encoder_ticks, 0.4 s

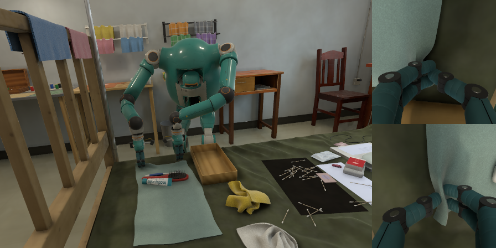R joints 54 41 -32 81 43 -82 13, 504 -256 37, 1 0 -100, 94 34 1, 2, tips 0 2 142, 12 19 145, -12 23 146. L joints 82 15 -76 70 51 -75 96, 435 -57 36, 1 0 -100, -94 -34 -1, 0, tips 0 1 142, 12 -6 146, -12 -7 146. Torso joints 316. Base. Camera 1486 151 597, -94 -14 -32, -12 99 -6
2660,2510,1684,2969,2539,1116,2197,2,0,2,142,12,19,145,-12,23,146,2978,2221,1187,2847,2634,1195,3135,0,0,1,142,12,-6,146,-12,-7,146,316,0,0,2048

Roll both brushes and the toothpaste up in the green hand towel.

2646,2519,1687,2989,2539,1113,2202,0,0,23,127,12,0,137,-12,0,138,2974,2219,1185,2859,2627,1189,3148,0,0,4,145,12,-5,147,-12,-4,146,316,0,0,2048
